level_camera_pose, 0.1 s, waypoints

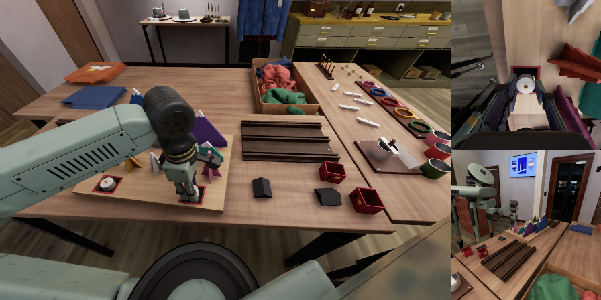R -94 401 230, 0 100 0, 13 0 99, 33. Base. Camera 1308, 0 73 68, 100 0 0
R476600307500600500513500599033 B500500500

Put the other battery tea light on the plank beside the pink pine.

R476603307500600500512500599030
